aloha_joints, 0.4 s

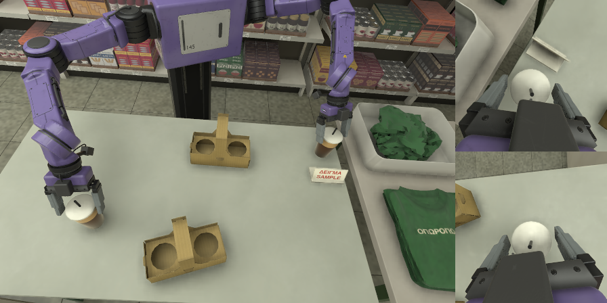R joints 89 75 89 81 -80 -79 51, 594 -536 106, 40 -14 -91, -33 -94 0, 94. L joints 122 47 44 92 -68 -56 50, 633 296 106, 42 -3 -91, -8 -100 0, 94. Torso joints 689. Base. Camera 981 -317 767, -51 28 -81, 40 91 7
[2.136, 0.824, 0.765, 1.599, -1.187, -0.985, 0.875, 1.00, 1.556, 1.301, 1.561, 1.422, -1.390, -1.370, 0.891, 1.00, 0.689, 0.000, 0.000, 0.000]

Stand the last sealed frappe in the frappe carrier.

[2.140, 0.825, 0.765, 1.601, -1.185, -0.988, 0.877, 0.76, 1.560, 1.301, 1.560, 1.422, -1.388, -1.373, 0.891, 0.76, 0.689, 0.000, 0.000, 0.000]
